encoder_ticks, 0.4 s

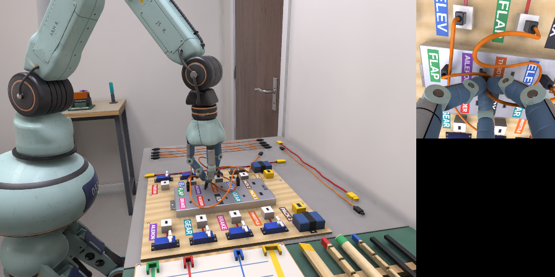R joints 28 24 110 6 38 -8, 394 -215 65, 0 0 -100, 92 -40 0, 1, tips 0 -8 147, 8 6 147, -7 4 147. Torso joints 270. Base. Camera 302 -831 367, 15 94 -31, 98 -17 -4
2362,2324,3302,2116,2483,1952,1,0,-8,147,8,6,147,-7,4,147,270,0,0,2048

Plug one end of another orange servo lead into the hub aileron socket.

2385,2304,3284,2115,2524,1932,0,0,-8,147,7,4,147,-6,4,146,270,0,0,2048
